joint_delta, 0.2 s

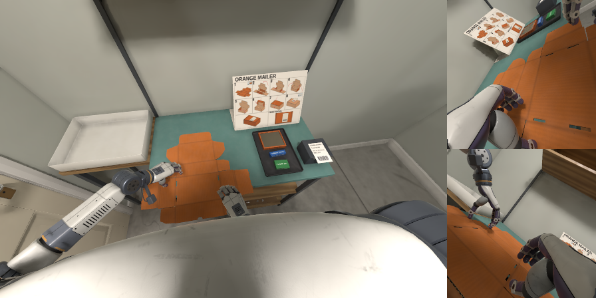R joints -29 29 -48 116 -88 -32 92, 287 -34 911, 56 24 -79, 74 29 61, 40, tips 15 19 125, 21 74 125, 4 74 125, -12 75 122, -27 77 109. L joints 4 50 -37 109 54 -37 -22, 421 190 885, 10 -6 -99, -60 79 -11, 70, tips 15 -4 125, 21 -89 126, 4 -89 126, -12 -90 122, -27 -89 109. Torso joints 870. Base. Head -9 57. Camera 118 -10 1567, 53 -8 -84, -15 -99 0

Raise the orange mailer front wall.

R501510416446297425662499t500500500i500500500m500500499r500500500l500499500 L558493444496562452412501t500500500i500500500m500500500r500500500l499498500 B500500500 E500500
